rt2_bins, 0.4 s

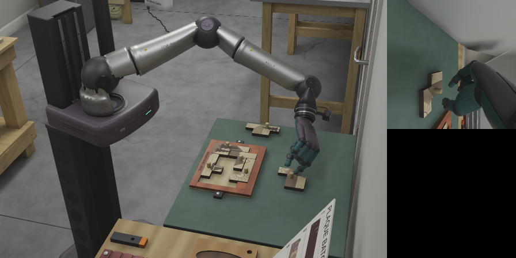R 638 149 52, -29 -59 -76, 87 -49 5, 14, tips 15 27 124, 15 67 126, 6 44 74, -10 40 66, -21 39 60. Base. Camera 1142 -951 982, -51 66 -55, 81 59 -5

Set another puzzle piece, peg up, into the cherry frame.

0 128 128 124 128 128 128 217 128 128 128 128 128 128 128 128 128 128 128 128 128 128 128 128 128 128
